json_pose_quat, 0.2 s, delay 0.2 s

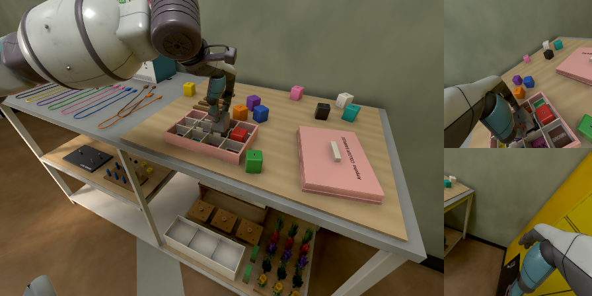R 635 -538 248, 0 0 -100, 100 0 0, 119, tips 21 -14 152, 30 130 154, 6 130 155. L 621 373 109, 4 1 -100, -97 -25 -4, 19, tips 22 -30 153, 23 -84 155, 9 -55 79. Base. Head 40 39. Camera 247 55 378, 59 50 -63, 64 -77 0
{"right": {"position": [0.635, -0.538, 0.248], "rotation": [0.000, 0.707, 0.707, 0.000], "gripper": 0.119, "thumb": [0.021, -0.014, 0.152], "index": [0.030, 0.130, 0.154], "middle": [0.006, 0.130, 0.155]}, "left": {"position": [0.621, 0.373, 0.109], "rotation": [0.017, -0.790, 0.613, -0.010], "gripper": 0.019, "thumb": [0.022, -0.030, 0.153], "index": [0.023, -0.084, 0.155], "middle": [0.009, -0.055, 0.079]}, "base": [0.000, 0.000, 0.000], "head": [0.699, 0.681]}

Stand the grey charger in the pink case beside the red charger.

{"left": {"position": [0.621, 0.374, 0.079], "rotation": [0.019, -0.791, 0.612, -0.009], "gripper": 0.005, "thumb": [0.023, -0.039, 0.152], "index": [0.024, -0.075, 0.153]}, "head": [0.696, 0.682]}
